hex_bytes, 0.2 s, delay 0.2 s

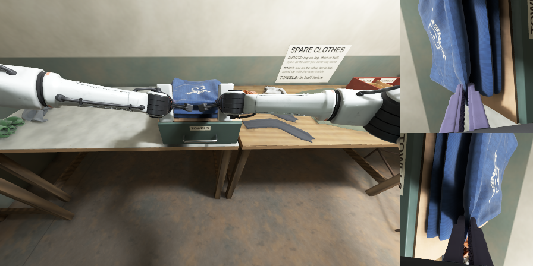R 86 322 548, -3 50 86, -2 -86 50, 7. L -125 320 543, -3 50 87, 1 87 -50, 7. Base. Head 0 43. Camera 1341, 0 68 73, 100 0 0

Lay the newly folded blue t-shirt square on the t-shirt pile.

7F87BA7B3800800800F6E80D8537AF800800800F45800800800800800
